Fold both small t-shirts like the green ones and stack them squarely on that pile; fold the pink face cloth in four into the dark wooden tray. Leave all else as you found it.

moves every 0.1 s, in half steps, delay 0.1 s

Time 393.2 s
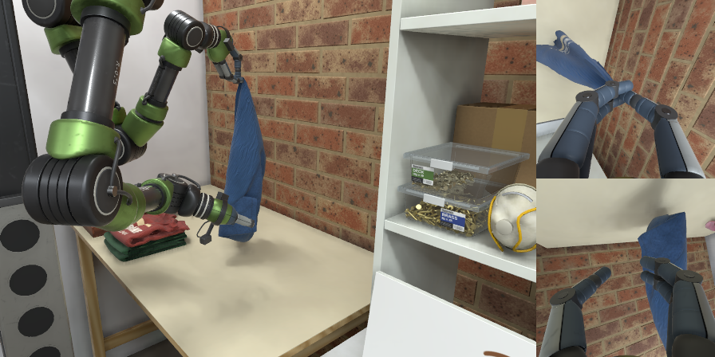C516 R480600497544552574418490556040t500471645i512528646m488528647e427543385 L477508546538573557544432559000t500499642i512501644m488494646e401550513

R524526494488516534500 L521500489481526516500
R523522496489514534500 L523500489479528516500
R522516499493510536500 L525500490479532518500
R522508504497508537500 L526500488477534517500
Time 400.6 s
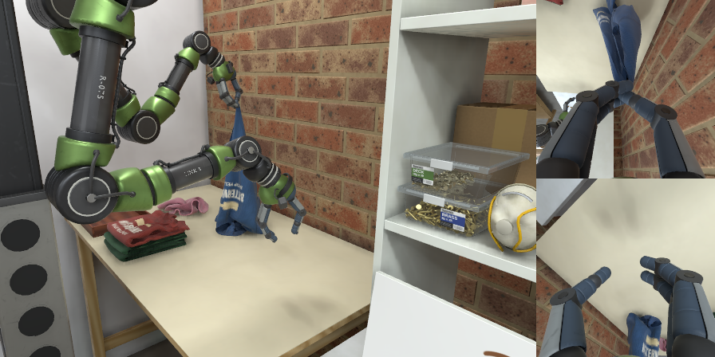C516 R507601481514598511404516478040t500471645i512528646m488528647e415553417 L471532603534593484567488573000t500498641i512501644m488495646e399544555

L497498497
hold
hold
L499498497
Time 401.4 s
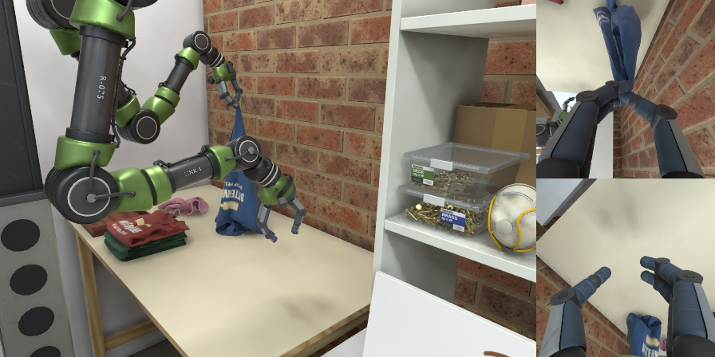C516 R507601481514598511404516478040t500471645i512528646m488528647e415553417 L471532603534593484567488574000t500498641i512501644m488495646e399544555

hold
hold
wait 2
L505516487501500498500
L511534476501502498500
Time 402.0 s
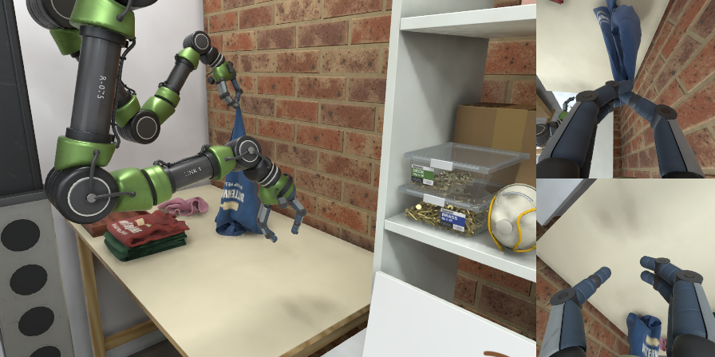C516 R507601481514598511404516478040t500471645i512528646m488528647e415553417 L471532603534593484567488574000t500498641i512501644m488495646e399544555

L515550465501502498500
L519556460501502498500
L518562456501502498500
L522564451501502498500
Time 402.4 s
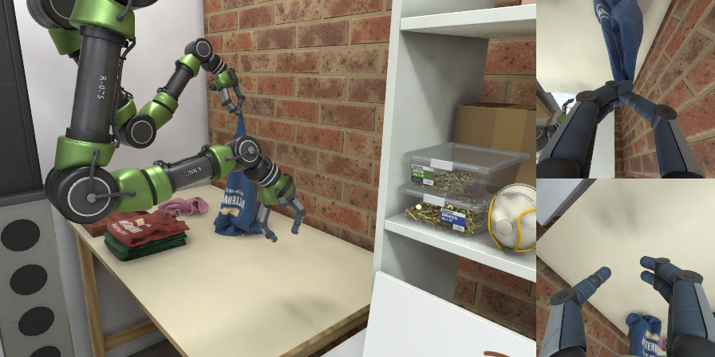C516 R507601481514598511404516478040t500471645i512528646m488528647e415553417 L473539598534592484567488573000t500498641i512501644m488495646e396547549

L522568446501504498500
L524572441
L524576434502504501500
L527580427502506501500
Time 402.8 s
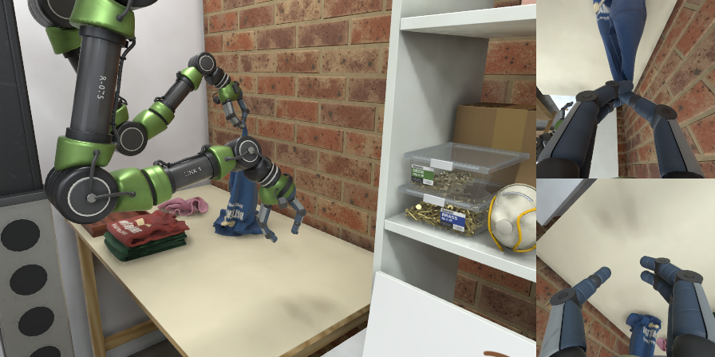C516 R507601481514598511404516478040t500471645i512528646m488528647e415553417 L477550590535592484568487572000t500498641i512501644m488495646e392551541

L528584419
L527588414500506500500
L529592410500508500500
L530594407500508500500
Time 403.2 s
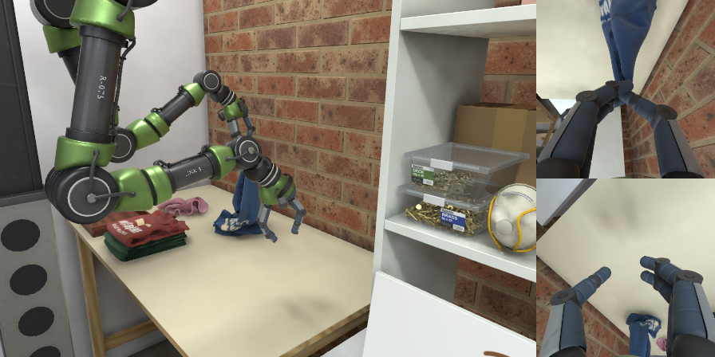C516 R507601481514598511404516478040t500471645i512528646m488528647e415553417 L482564578534593483570487570000t500498641i512501644m488495646e386554533

L531598405500508500500
L531598405500508500500
L531598405500510500500
L532598407502510501500
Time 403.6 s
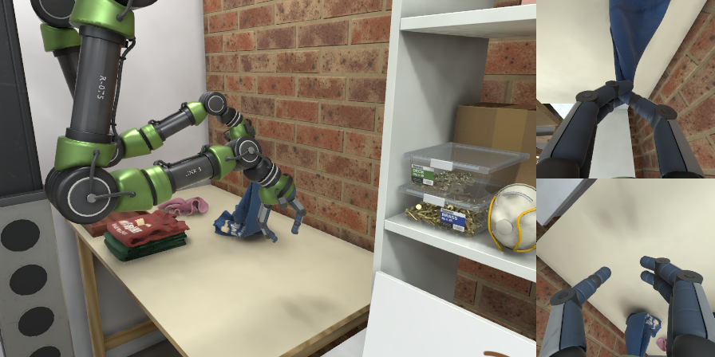C516 R507601481514598511404516478040t500471645i512528646m488528647e415553417 L487580563532593482574487567000t500498641i512502644m488495646e381556527

L531596409502512501500
L531594411500512500500
L527590414500512500500
L526586418500510500500
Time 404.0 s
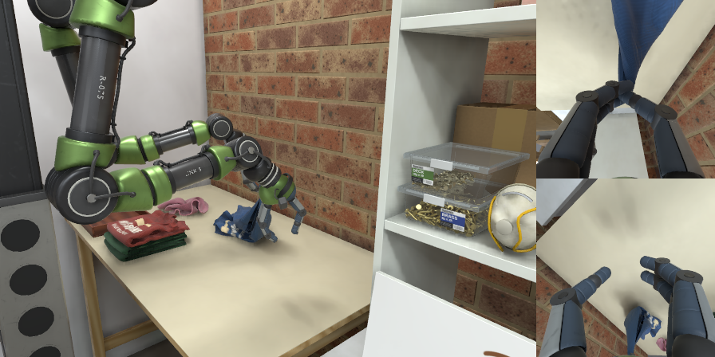C516 R507601481514598511404516478040t500471645i512528646m488528647e415553417 L493596548530593480578488562000t500498641i512502644m488495646e380556524

L524580424500508500500
L523574427500506500500
L522570434499506502500
L518566439
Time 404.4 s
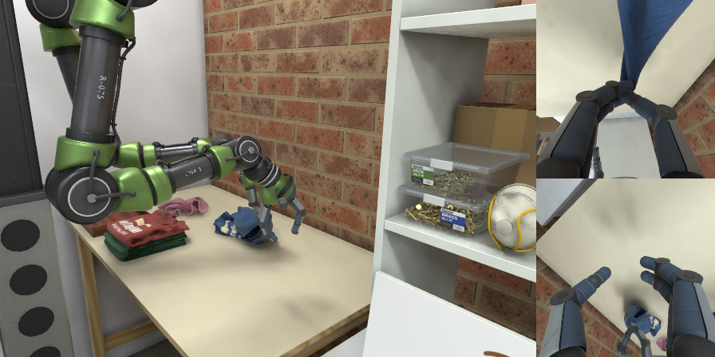C516 R507601481514598511404516478040t500471645i512528646m488528647e415553417 L497610535529593479581488558000t500498641i512502643m488495646e382556523

L517560442501504503500
L516556446503504503500
L516552451
L515548454503502503500
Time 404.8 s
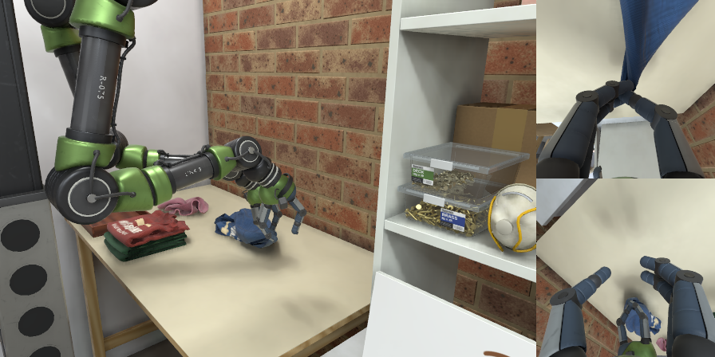C516 R507601481514598511404516478040t500471645i512528646m488528647e415553417 L501619526527594479582489556000t500498641i512502643m488495646e386555522

L508532467
hold
L500504494
hold
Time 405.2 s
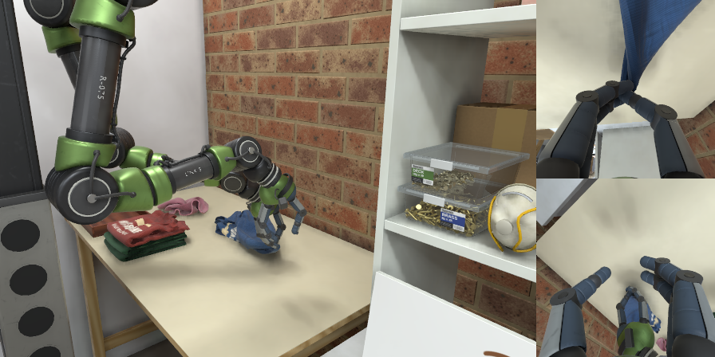C516 R507601481514598511404516478040t500471645i512528646m488528647e415553417 L503627520525595480583489555000t500498641i512502643m488495646e390554520

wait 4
L497500501
hold
hold
L497498501
hold
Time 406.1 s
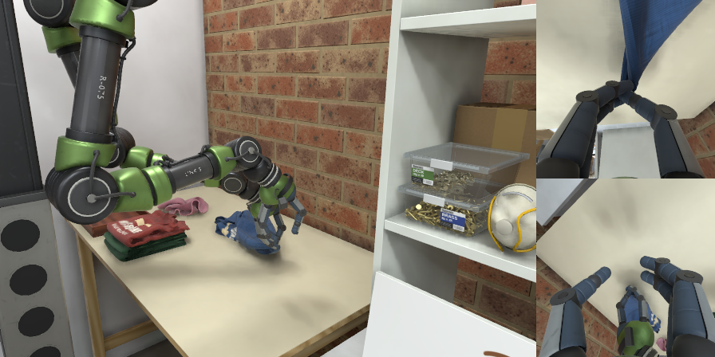C516 R507601481514598511404516478040t500471645i512528646m488528647e415553417 L503627519525595480583489555000t500498641i512502643m488495646e391554520

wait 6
L500514494501500503500
L502528490502500505500
L505540487504500506500
L506544485504500506500
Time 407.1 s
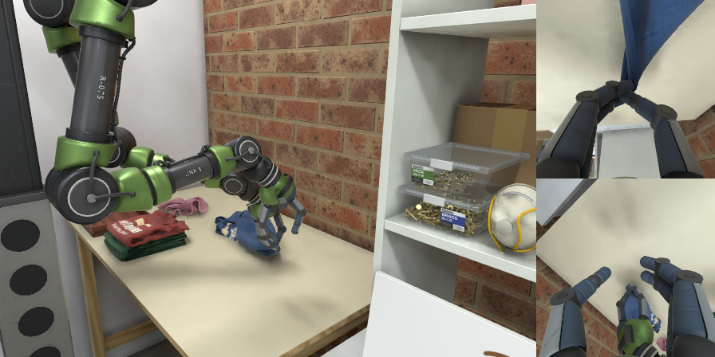C516 R507601481514598511404516478040t500471645i512528646m488528647e415553417 L503629519524595480583490555000t500498641i512502643m488495646e392554520

L506544483504500506500
L504542484
L502528490503500503500
hold
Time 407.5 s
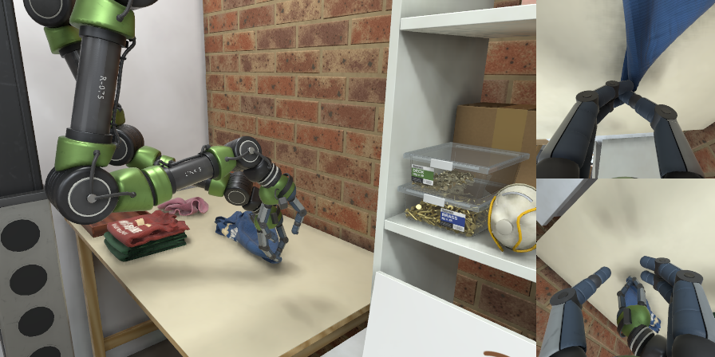C516 R507601481514598511404516478040t500471645i512528646m488528647e415553417 L504636517521596483583492555000t500498641i512502643m488495646e398552519

L499504497
hold
hold
hold
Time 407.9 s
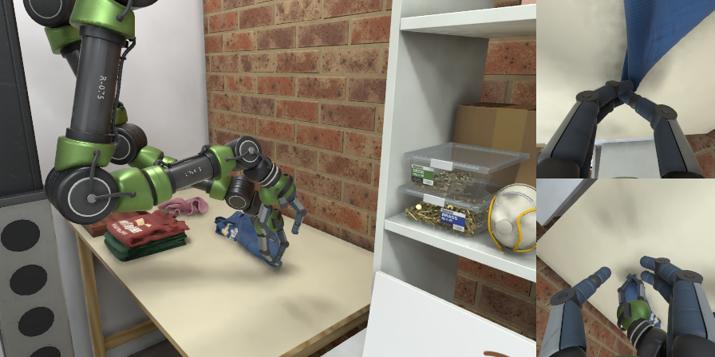C516 R507601481514598511404516478040t500471645i512528646m488528647e415553417 L504639516520597483583492555000t500498641i512502643m488495646e399551519

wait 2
Lt500484489i500512493m500518490
Lt500502498i500496499m500503496
Lt500520504i500481503m500487500
Lt500525505i500480503m500483501
Lt500528505i500480503m500481501
Lt500515502m500489501
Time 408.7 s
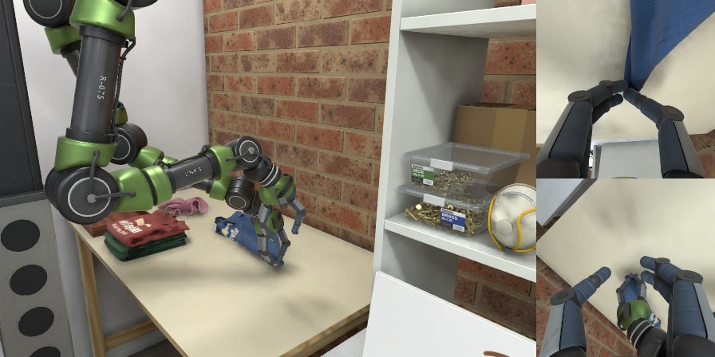C516 R507601481514598511404516478040t500471645i512528646m488528647e415553417 L504639516520597483583492555007t500511644i512490645m488486646e399551519

Lt500504500m500497500
Lt500498500
L498498499
hold
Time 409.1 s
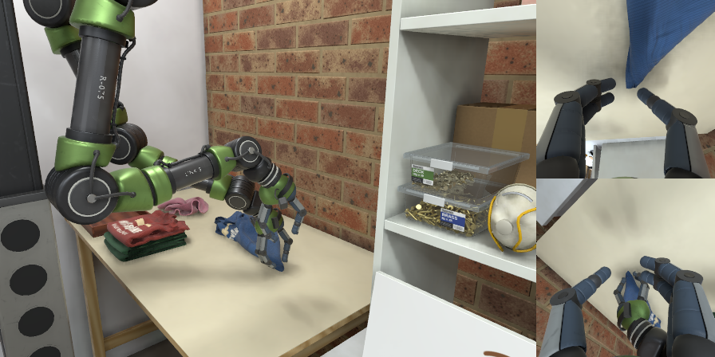C516 R507601481514598511404516478040t500471645i512528646m488528647e415553417 L504639516520597483583492555030t500524646i512478646m488477647e399551519

L498498499498502499500
hold
L498498499
hold
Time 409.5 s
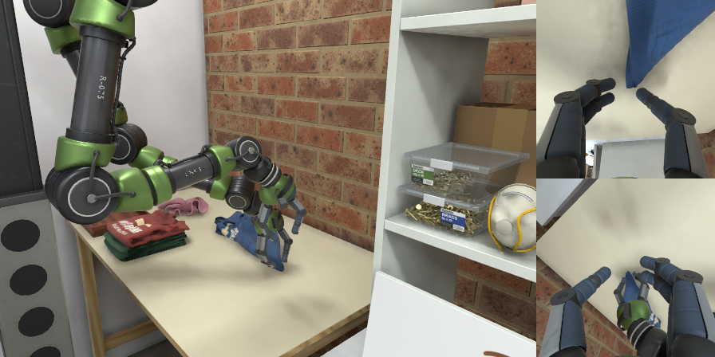C516 R507601481514598511404516478040t500471645i512528646m488528647e415553417 L504639516520596483584492554029t500523646i512478646m488478647e399551519

hold
hold
L498498499
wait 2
L497476501502498501500
L497454503505496504500
L496438505506494507500
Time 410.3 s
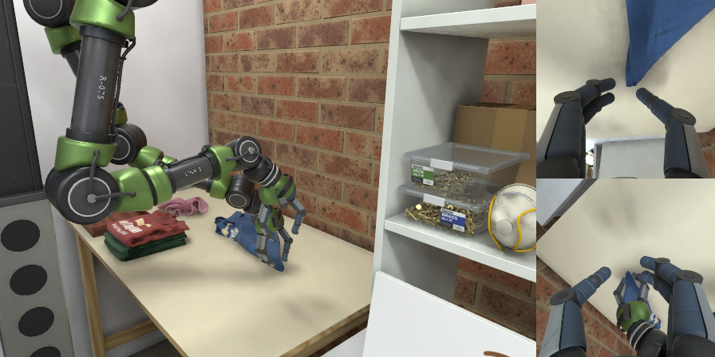C516 R507601481514598511404516478040t500471645i512528646m488528647e415553417 L505637516520597483584492554029t500523646i512478646m488478647e399551519

L495434509506492507500
L489432517506490507500
L483434530508488507500
L472432547508486507500
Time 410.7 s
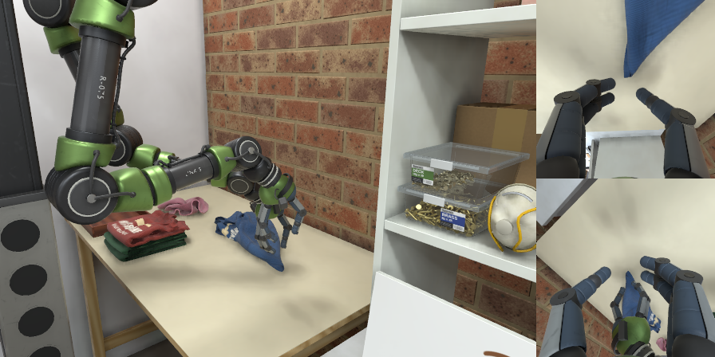C516 R507601481514598511404516478040t500471645i512528646m488528647e415553417 L504626518517598487581493558029t500523646i512478646m488478647e396552519

L461430565508486507500
L449432581508484507500
L438438594508484507500
L433450601508484507500
